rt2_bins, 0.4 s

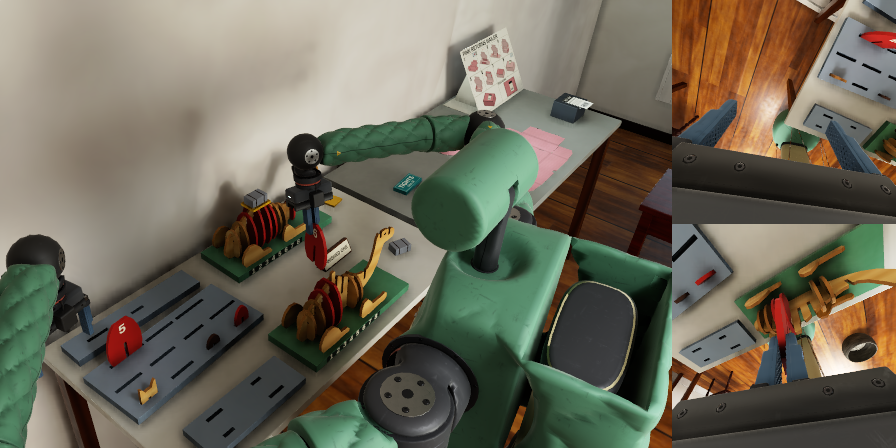R 566 -350 297, -18 10 -98, -44 -90 -1, 7. L 718 307 383, 0 0 -100, 0 -100 0, 110. Base. Camera -80 812 1296, 36 -72 -59, -88 -47 4

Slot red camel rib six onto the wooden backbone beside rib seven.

0 89 105 106 128 129 170 255 127 128 128 128 128 128 0 128 128 128
